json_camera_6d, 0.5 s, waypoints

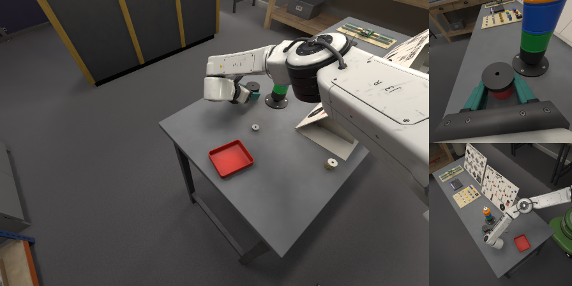R 150 -209 784, 66 -16 74, 65 61 -45, 55. Base. Head -36 54. Camera 545, 0 -59 -81
{"arm": {"position": [0.150, -0.209, 0.784], "rotation": [0.376, -0.776, -0.507, 0.655, 0.609, -0.447], "gripper": 0.055}, "base": [0.000, 0.000, 0.000], "head": [-0.627, 0.943]}

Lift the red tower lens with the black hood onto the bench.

{"arm": {"position": [0.151, -0.202, 0.793], "rotation": [0.376, -0.776, -0.507, 0.656, 0.609, -0.446], "gripper": 0.072}, "base": [0.000, 0.000, 0.000], "head": [-0.626, 0.943]}
